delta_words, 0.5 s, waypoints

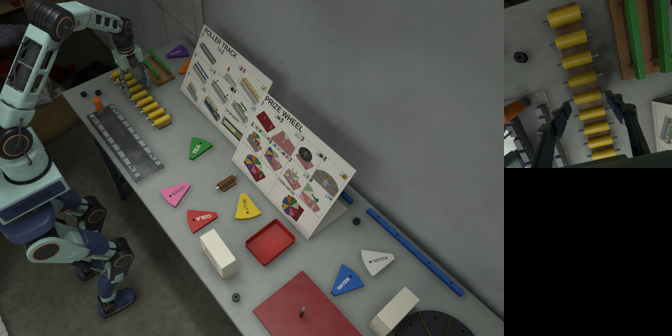R -458 1152 1264, 1 100 0, 78 0 63, 76. Base. Camera 1223, 1 80 59, 100 -1 0

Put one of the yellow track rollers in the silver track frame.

R down 26 near 2 tipaway 0 B500500500
